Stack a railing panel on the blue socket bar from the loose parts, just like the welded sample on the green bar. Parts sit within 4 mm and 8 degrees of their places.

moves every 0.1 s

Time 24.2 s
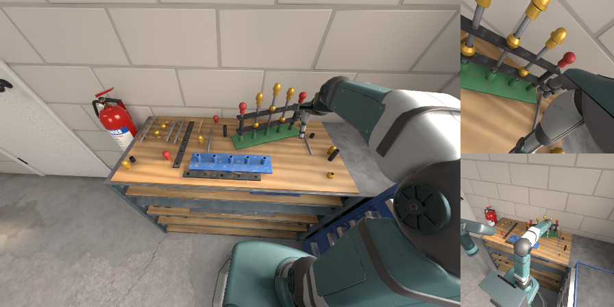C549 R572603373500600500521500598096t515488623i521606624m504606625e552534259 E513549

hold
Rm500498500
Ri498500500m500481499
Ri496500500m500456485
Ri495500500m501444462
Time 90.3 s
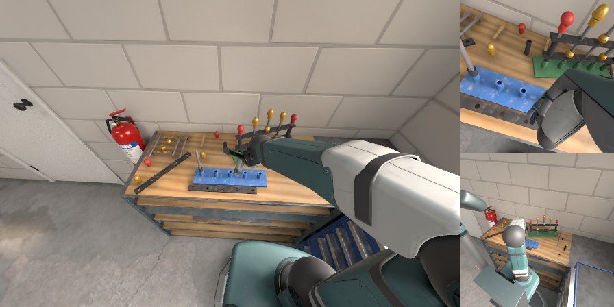C549 R506634337463591479524531592000t521544580i517548625m506544575e550535249 E513549

R500478500e500479500
R500479500e500479500
R501480500e500479500
R500480500e500479500
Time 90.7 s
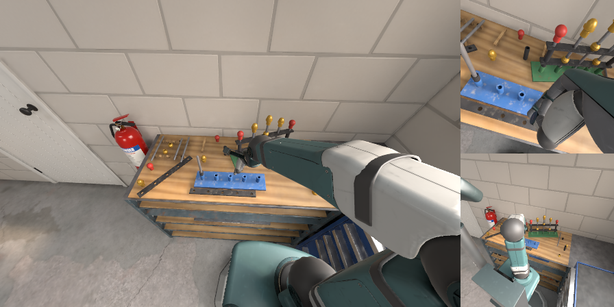C549 R507634337463591479524531592000t521544580i517548625m506544575e550535249 E513549

R500478500e500479500
R500479500e500479500
R500479500e500479500
R500480500e500479501
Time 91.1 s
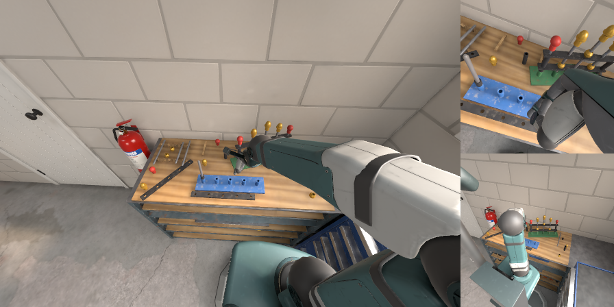C549 R506634337463591479524531592000t521544580i517548625m506544575e550535249 E513549

R500480500e500479501
R500482500e499479502
R500486500e499479503
R500490500e499485503
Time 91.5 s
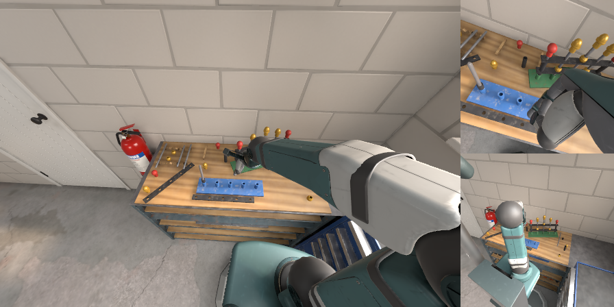C549 R506635337463591479524531592000t521544580i517548625m506544575e550534250 E513549

hold
hold
hold
hold
hold
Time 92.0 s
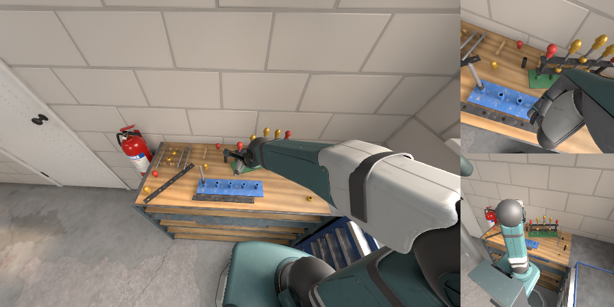C549 R506636337463591479524531592000t521544580i517548625m506544575e550534250 E513549

hold
B500500497
B500500490
B500500482
B500500474
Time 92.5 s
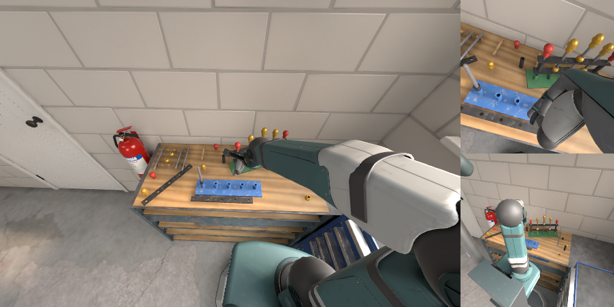C549 R506636337463591479524531592000t521544580i517548625m506544575e550534250 E513549

R501499500 B500500466
B500500459
R501500500 B500500452
B500500446
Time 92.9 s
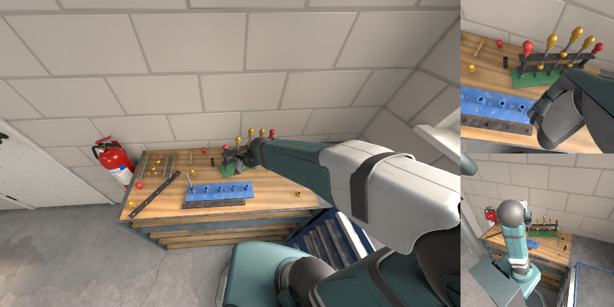C549 R507636337463591479524531592000t521544580i517548625m506544575e550534250 E513549

B500500440
B500500435
B500500430
B500500425
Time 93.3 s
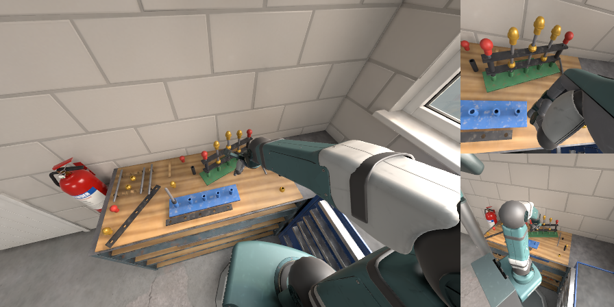C549 R507636337463591479524531592000t521544580i517548625m506544575e550534250 E513549

R501500500 B500500421
B500500419
B500500417
B500500414
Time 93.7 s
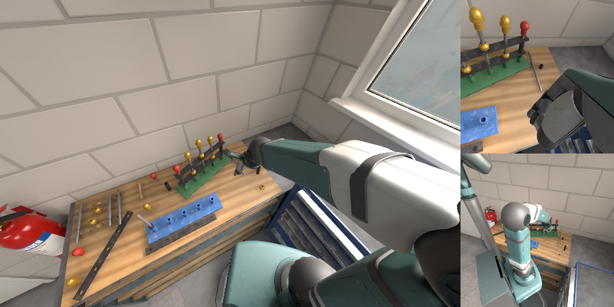C549 R507636337463591479524531592000t521544580i517548625m506544575e550534250 E513549

B500500413
R501499501 B500500414
B500500414
B500500415
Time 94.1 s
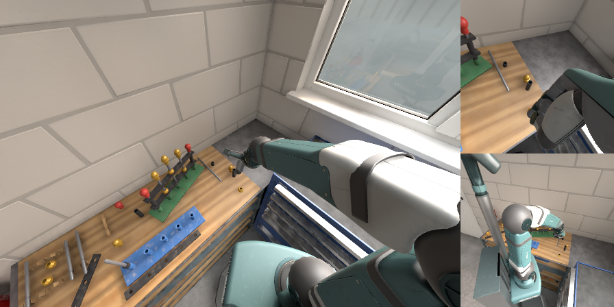C549 R507636337463591479524531592000t521544580i517548625m506544575e550534250 E513549

B500500417
B500500420
B500500423
B500500427
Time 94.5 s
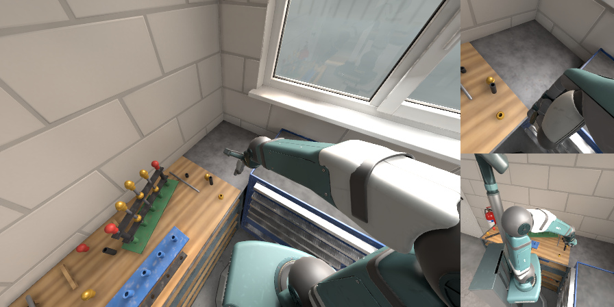C549 R507636337463591479524531592000t521544580i517548625m506544575e550534250 E513549

R500500500 B500500433
B500500437
B500500443
B500500450
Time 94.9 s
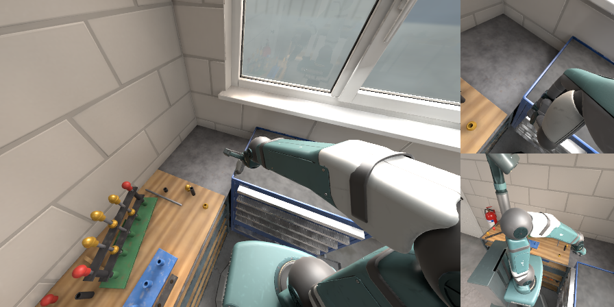C549 R507636337463591479524531592000t521544580i517548625m506544575e550534250 E513549

R500500499 B500500456
B500500463
B500500471
B500500479
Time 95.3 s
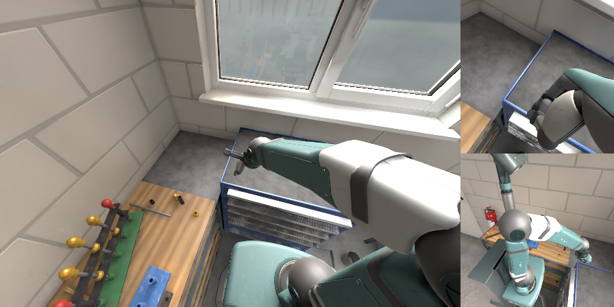C549 R507636337463591479524531592000t521544580i517548625m506544575e550534250 E513549

B500500486
R499500500
B497500499
B492500501
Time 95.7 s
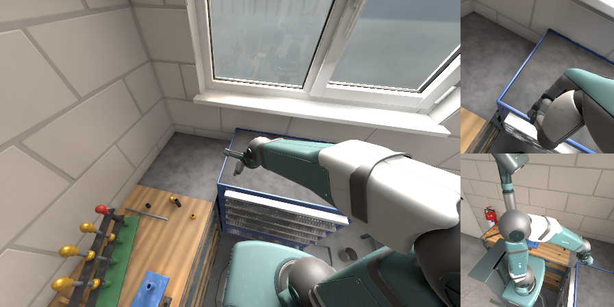C549 R506636337463591479524531592000t521544580i517548625m506544575e550534250 E513549

B485500501
B477500501
B470500500
B465500500
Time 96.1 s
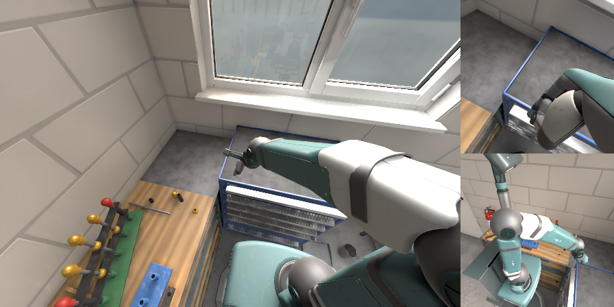C549 R506636337463591479524531592000t521544580i517548625m506544575e550534250 E513549

B459500501
B453500501
B447500501
B443500501
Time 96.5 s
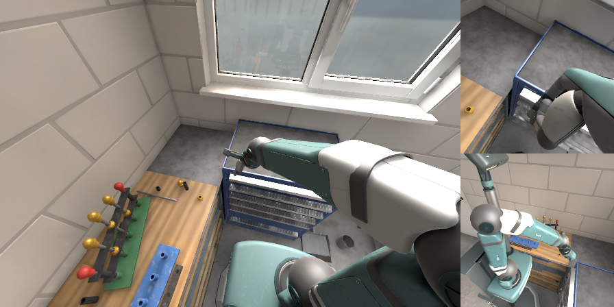C549 R506636337463591479524531592000t521544580i517548625m506544575e550534250 E513549

B439500501
B435500501
B431500501
B428500501
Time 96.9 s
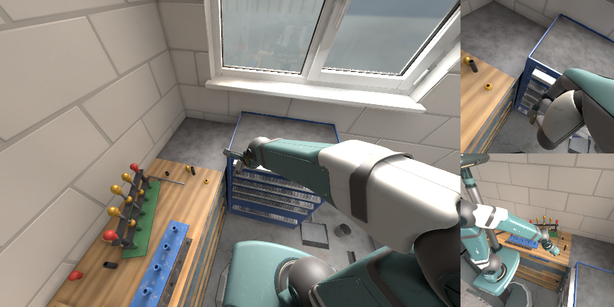C549 R506636337463591479524531592000t521544580i517548625m506544575e550534250 E513549

B427500501
B425500501
B425500501
B424500500
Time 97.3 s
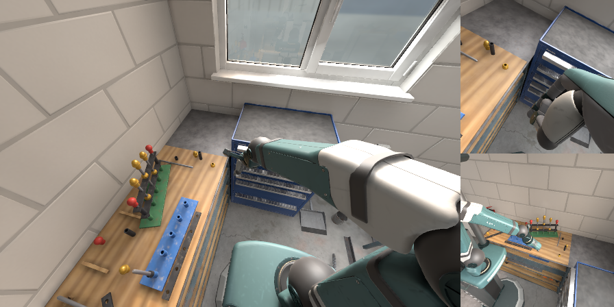C549 R506636337463591479524531592000t521544580i517548625m506544575e550534250 E513549

B425500501
B426500501
B428500501
B431500501
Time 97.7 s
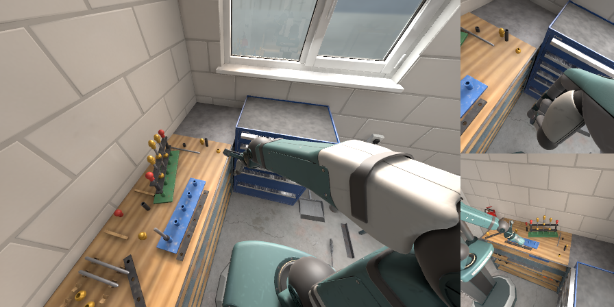C549 R506636337463591479524531592000t521544580i517548625m506544575e550534250 E513549

B434500501
B437500501
B441500500
B446500500
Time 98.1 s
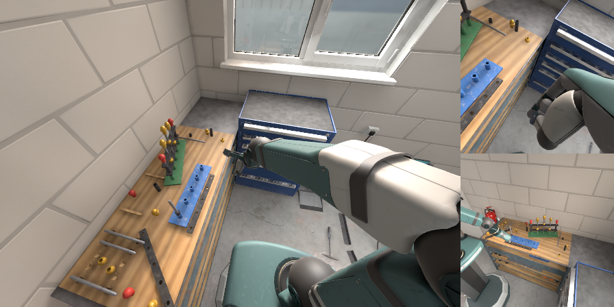C549 R506636337463591479524531592000t521544580i517548625m506544575e550534250 E513549

B451500501
B456500501
B462500501
B468500500
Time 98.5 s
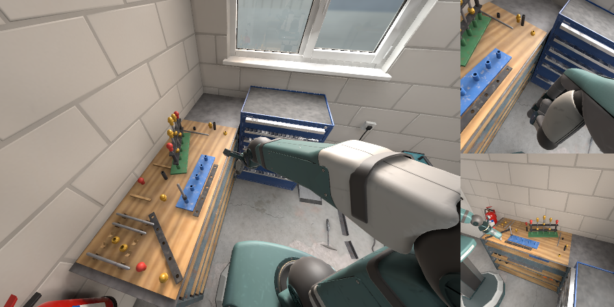C549 R506636337463591479524531592000t521544580i517548625m506544575e550534250 E513549

B475500500
B482500500
B489500500
hold
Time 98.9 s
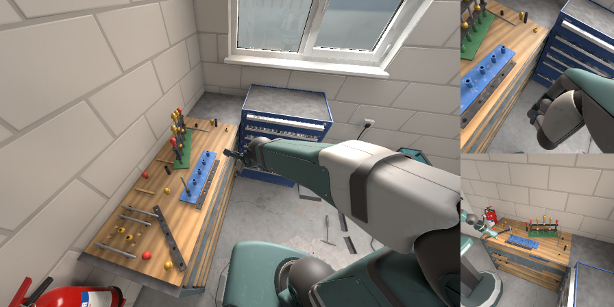C549 R506636337463591479524531592000t521544580i517548625m506544575e550534250 E513549

B499500505
B500500513
B500500523
B500500533
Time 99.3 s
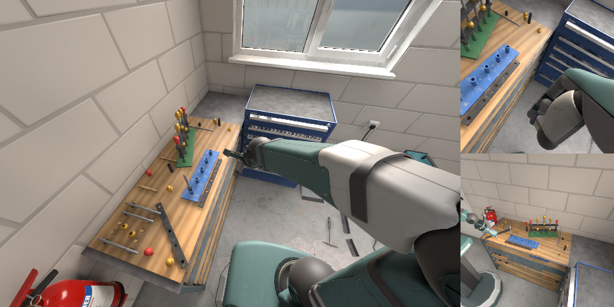C549 R506636337463591479524531592000t521544580i517548625m506544575e550534250 E513549

B500500542
R500500500 B500500550
B500500558
B500500565
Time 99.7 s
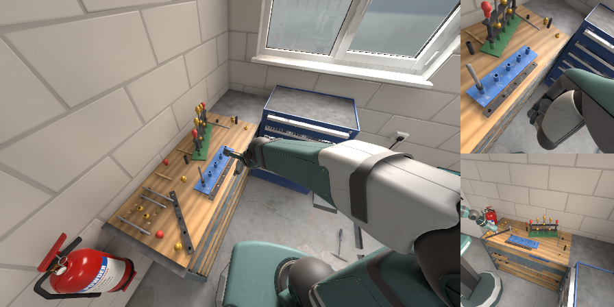C549 R506636337463591479524531592000t521544580i517548625m506544575e550534250 E513549

B500500570
R499500500 B500500575
B500500579
B500500583
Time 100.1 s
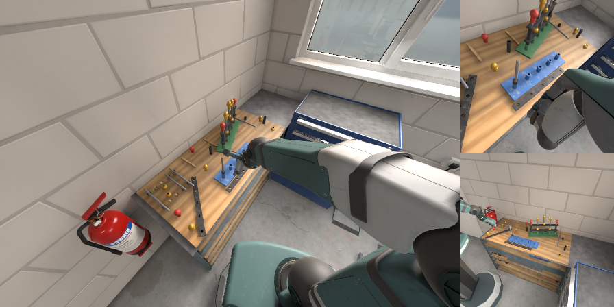C549 R506636337463591479524531592000t521544580i517548625m506544575e550534250 E513549

B500500583
B500500584
B500500583
B500500582
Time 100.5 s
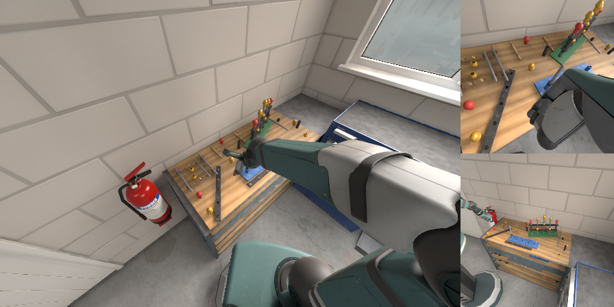C549 R506636337463591479524531592000t521544580i517548625m506544575e550534250 E513549

B500500578
B500500573
B500500568
B500500562
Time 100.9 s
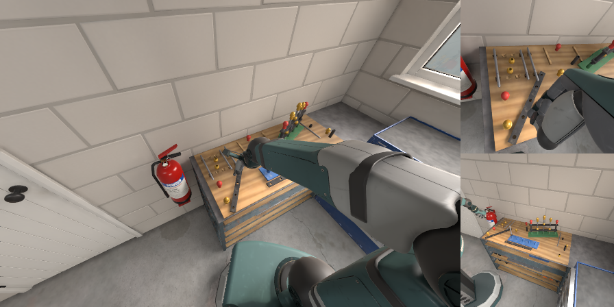C549 R506636337463591479524531592000t521544580i517548625m506544575e550534250 E513549

B500500555
B500500547
R501500500 B500500538
B500500529
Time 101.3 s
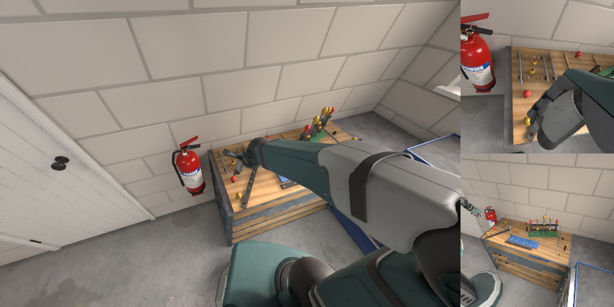C549 R506636337463591479524531592000t521544580i517548625m506544575e550534250 E513549

B500500519
B500500509
R501499500
hold
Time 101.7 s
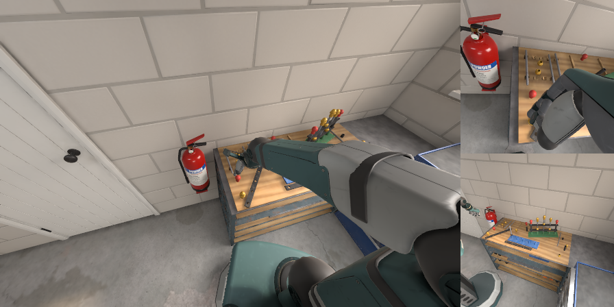C549 R506636337463591479524531592000t521544580i517548625m506544575e550534250 E513549

R500500500
hold
hold
hold
E496500
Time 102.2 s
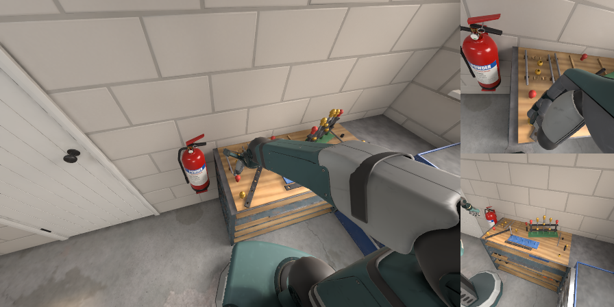C549 R506636337463591479524531592000t521544580i517548625m506544575e550534250 E513549

E477497
E445494
E412490
E390488
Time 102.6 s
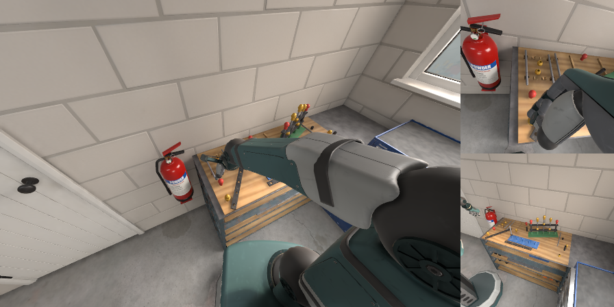C547 R481636335469591471502531595000t521544580i517548625m506544575e544534260 E499547

E386488
E401489
E433493
hold
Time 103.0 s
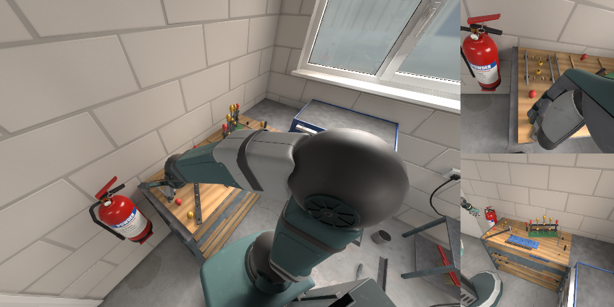C545 R444637320482591462467531589000t521544580i517548625m506544575e529535273 E478545

hold
hold
hold
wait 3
Rt499500505i500506502m500500502
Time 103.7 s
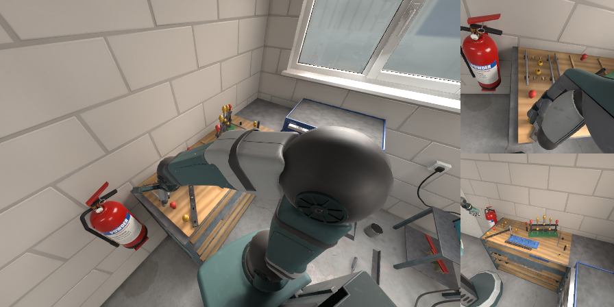C545 R439637317483591461462531587000t521544580i517548625m506544575e527535274 E475545

Rt498495524i500523504m499503517
Rt496473542i500543503m498520540
Rt495449537i505546499m499544547
Rt496451521i505533498m501554534
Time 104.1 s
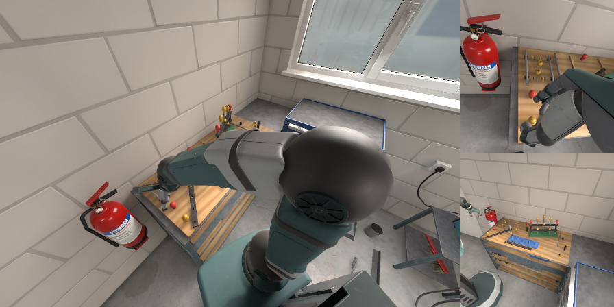C545 R439637317483591461462531587054t517512624i519590628m504570620e527535274 E475545

Rt498466503i506522495m502541514
Rt499485498m502526501
hold
hold
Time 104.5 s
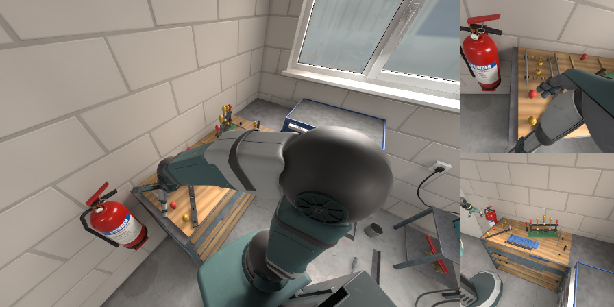C545 R439637317483591461462531587096t515489623i523605624m507604626e527535274 E475545

R499505508499503500500t500504501i500496501m500498499
R497511518498507499500t500513501i500483501m500488499
R494518531497511499500t500515501m500489500
R492522540496514499500t500513500i500487500m500488500
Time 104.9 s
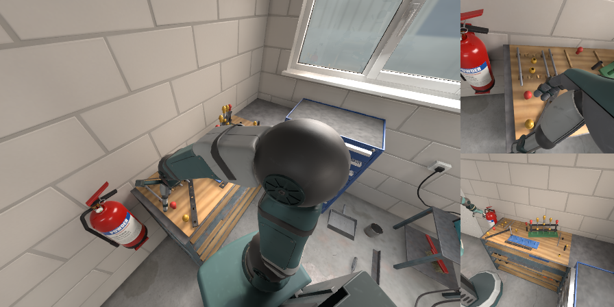C545 R437643326480589460473534590077t515501625i523590625m507596625e520536279 E475545

R492525545495516498500t500511500i500488500m500488500
R493527548495516498500t500513500i500487500m500488500
R493527548495516499500t500514500i500488500m500488500
R493527548496516499500t500511500i500488500m500488500
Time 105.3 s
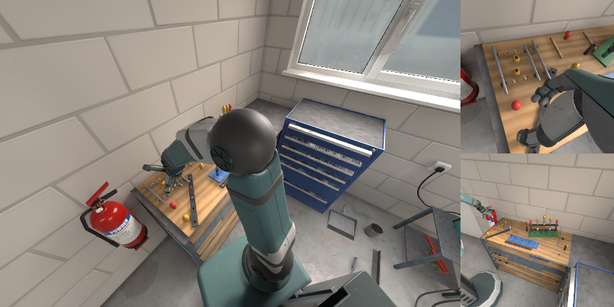C545 R433654344473587458495542591048t515516625i523576625m507581625e506540293 E475545

R493527548496515499500t500510500i500489500m500488500
R493527549496515499500t500509500i500496500m500488500
R492527549496514499500t500508500i500495500m500495500
R492527548496514499500t500503500m500495500
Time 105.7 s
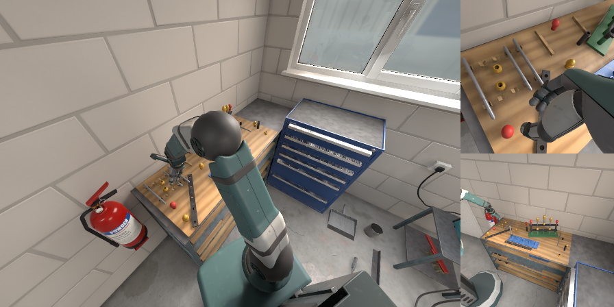C545 R429665364466585458515548586028t515526625i523568625m506569625e494550308 E475545

R493527547496514499500t500499500i501500500m500499500
R493527547496514499500t500505498i500498499m500496499
R492527547496513499500t500501500i501500500m500499500
R491527547496512499500t500507498i499496499m500497499
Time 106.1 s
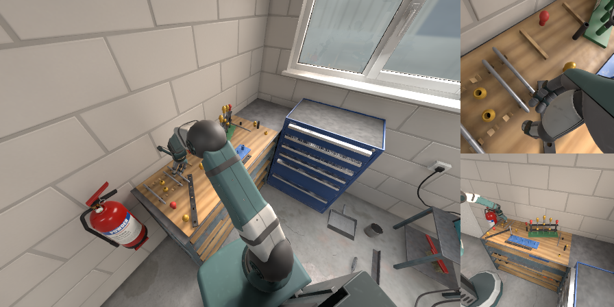C545 R425676383461583460532553578024t515528624i524566625m506567625e486564323 E475545

R492527547496512499500t501512497i499494499m500495498
R492526546496512499500t501517495i499491498m500492497
R492526545496512499500t501512497i499494499
R492525540497510499500t499490503i501505501m500504502
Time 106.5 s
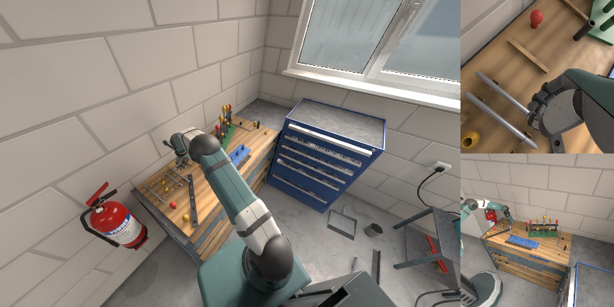C545 R421687402456581461546557568001t516543620i523558623m506559622e481585336 E475545

R493521530498507499500i501507502m500506503
R494517520499505500500
R494514507
R494513498500500500500
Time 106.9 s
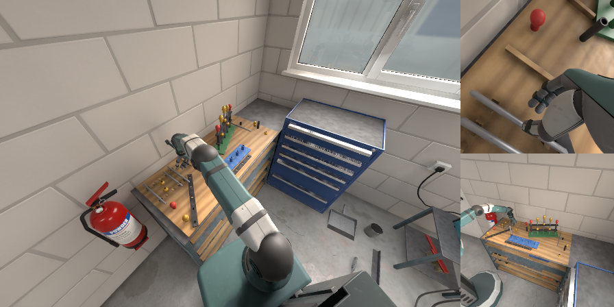C545 R418695409455581462550558564022t515528624i524565625m507566625e479601341 E475545

R496507496
hold
hold
hold
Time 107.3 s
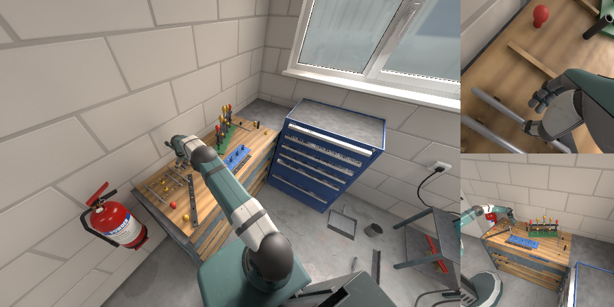C545 R417696408455581462550558565023t515528624i524565625m506566625e478602341 E475545

R498508495500499500500
R495516491t500506500i500495500m500495500
R494518490500499500500
R494514493500499500500i500495500m500495500
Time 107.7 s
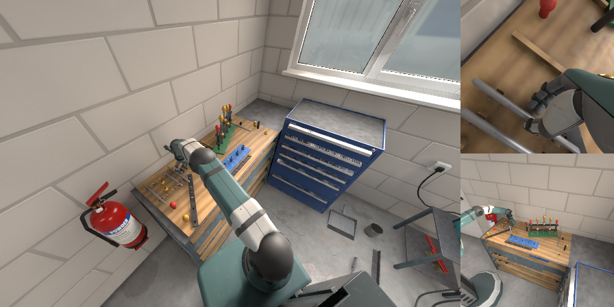C545 R416702405455581461549558565014t515532624i524561625m506562625e477604340 E475545

R497507495500499500500t500505500i500495500m500495500
R499503498t500504500i500495500m500495500
Rt500499500i500495500m500495500
R500500500t500504499i499498499m500498499
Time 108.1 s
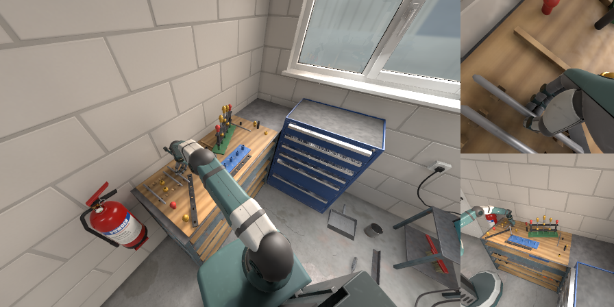C545 R415703404456581461548558566009t515533625i524557626m507558626e476605340 E475545

Rt501512496i499495498m499495497
Rt502521492i498492496m499492495
Rt502521492i498491496m499491495
Ri498490496m499490495
R501499500
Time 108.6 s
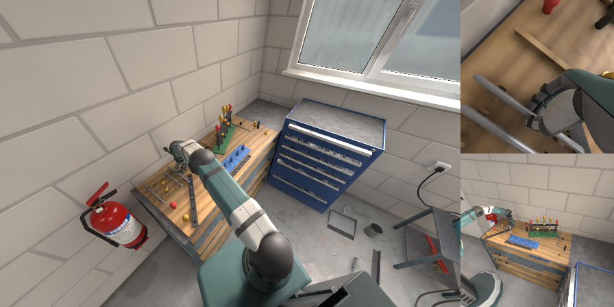C545 R415703404456581461548558566006t515536624i524557625m506558625e476605340 E475545

R502494502
R502488503
R503483504500501500500
R506480505501502501500
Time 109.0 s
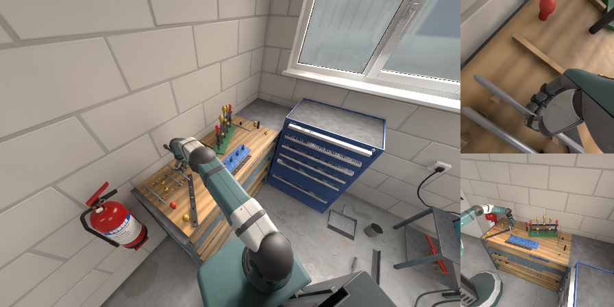C545 R416698405455581462549558565006t515536624i524557625m505558625e477602340 E475545

R512478506504503503500
R518476507507504505500
R525474508510505508500
R529472509513506509500
